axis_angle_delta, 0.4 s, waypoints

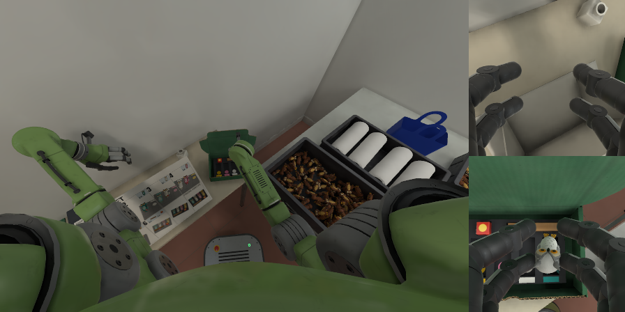R 550 -70 969, 56 -5 -83, 3 -100 8, 18, tips 18 -17 147, 18 17 147, -18 18 147, -18 -18 147. L 471 441 1086, 30 -21 -93, 17 -95 27, 46, tips 18 31 147, 18 -31 146, -18 -31 147, -18 31 147. Base. Head -5 58. Camera 102 -4 1657, 53 -5 -85, -9 -100 0

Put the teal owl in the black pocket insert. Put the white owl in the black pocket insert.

right position: 0.1 1.6 -1.8; rotation: -0.51 -0.86 0.02 1.5; gripper: 1.8; thumb: 0.0 -0.1 0.0; index: 0.0 0.0 0.0; middle: 0.0 -3.5 -1.9; ring: 0.0 3.6 -2.0
left position: -10.3 8.4 -5.8; rotation: -0.32 0.19 0.93 19.6; gripper: 4.5; index: 0.0 0.0 0.0; middle: 0.0 0.0 0.0; ring: 0.0 0.0 0.0
base: 0.0 0.0 0.0
